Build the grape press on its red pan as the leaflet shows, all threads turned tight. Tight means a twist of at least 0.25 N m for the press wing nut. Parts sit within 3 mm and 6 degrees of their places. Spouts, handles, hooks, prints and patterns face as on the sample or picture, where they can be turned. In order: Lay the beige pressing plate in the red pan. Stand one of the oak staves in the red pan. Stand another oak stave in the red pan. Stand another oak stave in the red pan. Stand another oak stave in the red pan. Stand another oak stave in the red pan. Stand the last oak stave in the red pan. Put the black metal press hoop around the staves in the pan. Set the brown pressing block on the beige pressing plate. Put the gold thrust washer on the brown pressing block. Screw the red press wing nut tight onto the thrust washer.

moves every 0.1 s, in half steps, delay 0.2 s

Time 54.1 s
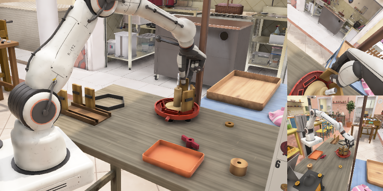C522 R549610572499600504550498587007t521550677i534577679m509578678r486561580l469560572e464515474

R500506498
R500510498
R500514500
R500514500498500500500
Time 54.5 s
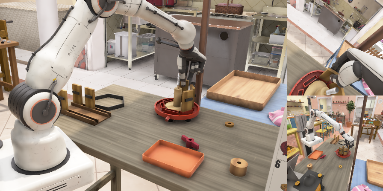C522 R549612572499600504550498587007t521550677i534577679m509578678r486561580l469560572e465516474

R498510500
hold
hold
hold
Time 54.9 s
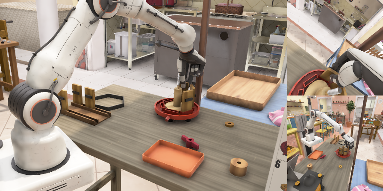C522 R550616572499600502550499587007t521550677i534577679m509578678r486561580l469560572e465517475

Rt502513496i499493497m499494497
R500498498t501504499i500498499m500498499
Rt500499500i500501500m500501500
Rt500499500i499501500m500501500
Rt500498500i499502500m500502500
Rt500498500i500502500m500502500
Rt500495500i500507500m500506500r500499502l500499502
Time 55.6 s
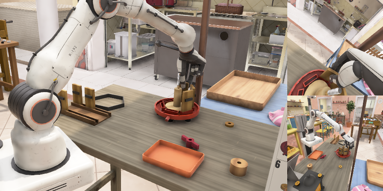C522 R550615572499600502550498587010t521548677i534578679m509580678r486561580l469560572e465517475

Rt500497500i500508500m500506500r500500505l500500504
Rt501500500r500498505l501498505
R498498498r501496506l502497508
Rt501502499i500500499r500497506l501497506
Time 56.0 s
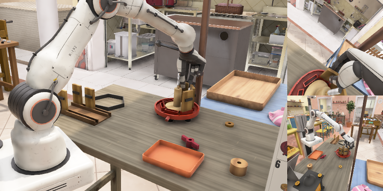C522 R550615572499600502550498587020t521544677i533585679m509585678r486560582l468559574e465517475

Rr500498505l501499505
hold
Rr500500503l501500502
Rt499499501
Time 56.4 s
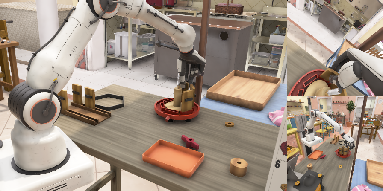C522 R550616572499600502550499587019t522547676i533587678m509587678r486557590l469556582e465517475

R498496498r500501502
R498486498t499499501r500501502
R498472498
R494450499r500500501
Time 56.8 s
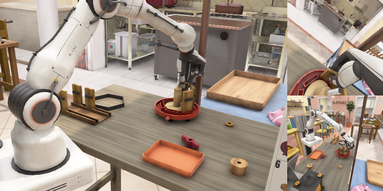C522 R549615572499600502550499587020t521546677i533587678m509587678r486557593l470556584e465517475

R483438503t500498499i500502500m500502499
R449446511500502502500t500497499i500503500m500503499
R416466517m500503500
R399484519498502500500
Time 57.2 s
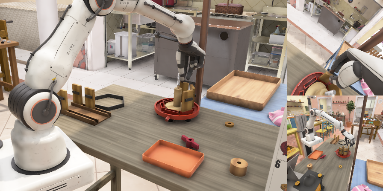C522 R547605573499600503550498587022t521545677i533588678m509588678r486557594l470556584e463514473

R398496516
R395502510
R394502501
R396500492500502500500
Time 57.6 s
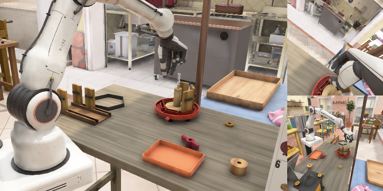C522 R526603577499600502551499586026t521543676i533590678m509590678r486557594l470556584e452508470

R393500485
R394500479498502502500
R397502475
R397502474498502502500
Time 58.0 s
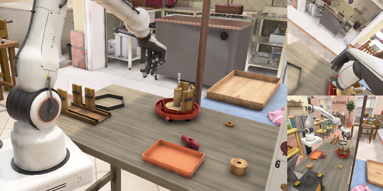C522 R503603576500600503553498585026t521543676i533590678m509590678r486557594l470556584e440502463

R399502472
R398502470
R400502468498502502500
R398502468
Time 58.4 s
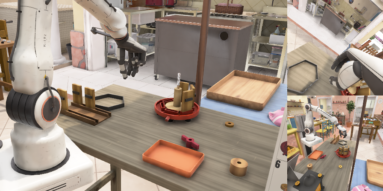C522 R481604571500600502554498584026t521543676i533590678m509590678r486557594l470556584e430499454

R398504468
R400508468
R402512468497502504500
R417516473
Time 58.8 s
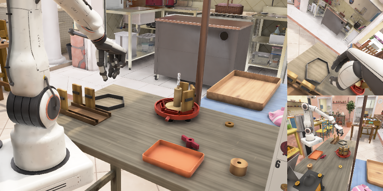C522 R459605564501600502555498584026t521543676i533590678m509590678r486557594l470556584e424497443

R432522480498502502500
R460526487
R485522493
R499514496
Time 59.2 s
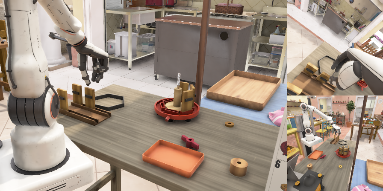C522 R442609559501600501556498583026t521543676i533590678m509590678r486557594l470556584e423497437

hold
hold
hold
hold
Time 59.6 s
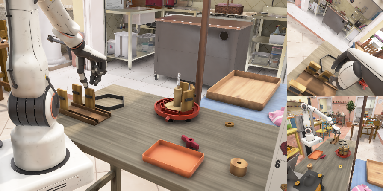C522 R441611559500600500556500583026t521543676i533590678m509590678r486557594l470556584e423497438

hold
R504500499
hold
hold
hold
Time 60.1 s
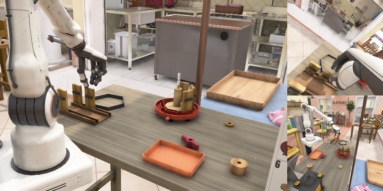C522 R441612559500600500556500583026t521543676i533590678m509590678r486557594l470556584e423497439

R502508498
R502518498500498500500
R503532496
R501538496
R500534498
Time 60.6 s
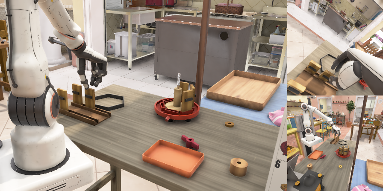C522 R442614559500600500556500583026t521543676i533590678m509590678r486557594l470556584e423497440

R500524498500500500500
hold
R500502498
hold
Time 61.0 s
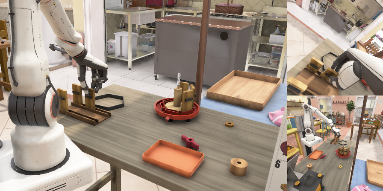C522 R442621559500600500555500583026t521543676i533590678m509590678r486557594l470556584e423497444

Rt501502500i500498500m500497500
Rt501505500i500496500m500495500
Rm500495500
Rt500504500i500496500m500495500
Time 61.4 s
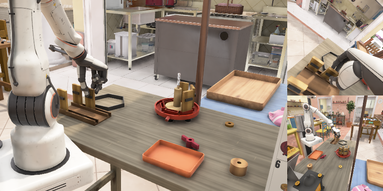C522 R442621559500600500555500583026t521543676i533589678m509590678r486557594l470556584e423497445

Rt500503500i500496500m500495500
Rt500503500i500496500m500495500
Rt500503500i500496500m500495500
Rt500503500i500496500m500495500
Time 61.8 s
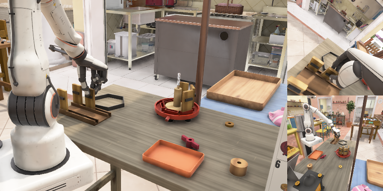C522 R442621559500600500555500583014t522548676i533584678m509583678r486557594l470556584e423497445

Rt500499500i500495500m500500499
Rt500502500i500499500m500498499
Rt500509498i499498499m499496498r500500497l500500498
Rt501515496i499496498m499493498r500500496l501500496
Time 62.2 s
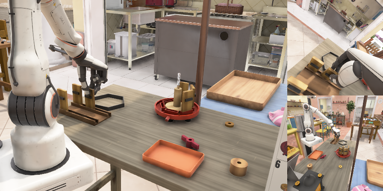C522 R442621559500600500555500583010t522549677i534580678m509579679r486557594l470556584e423497445

Rt501516495i499494498m499492497r500500496
Rt501516495i499493497m500491496r500500496l501501496
Rr500500496l501501496
Rr500500496
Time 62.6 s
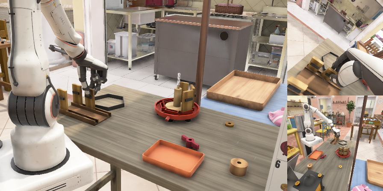C522 R442621559500600500555500583008t522551677i533580678m509579678r486557590l470556581e423497445

Rr500501496l500501497
R500496498i499493498r499501496l500501497
R502486498
R504472499r499501497l500501497
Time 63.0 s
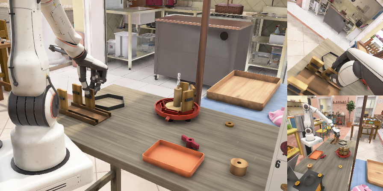C522 R442621559500600500555500583007t522551677i534580678m510578678r486557585l470557577e423497445

R517454495
R534444492
R563446487500498500500r500502498l500501499
R588460483500496500500
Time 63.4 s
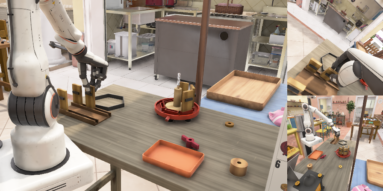C522 R443616559500600500555500583007t522551677i534579678m510578678r486558581l469559573e423497441

R605468480500496500500
R605472478500496500500r500502499
R608478477498496498500
R605480478498496498500
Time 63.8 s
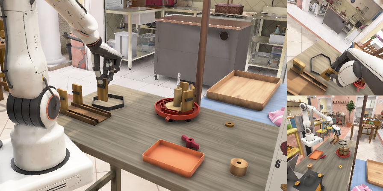C522 R460607556499600500554500584007t522551677i534579678m510578678r486560580l469560572e422497436

R605482478500496498500
R609480479500496498500
R605482478
R605482478500496498500
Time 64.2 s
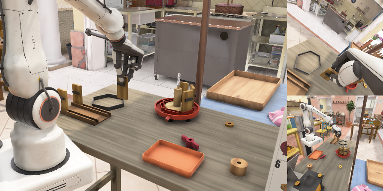C522 R482602551499600500551501586007t522551677i534579678m510578678r486561579l469560572e423497438

R603482478
R606484476498496498500
R605488478498496498500
R601496479500496498500
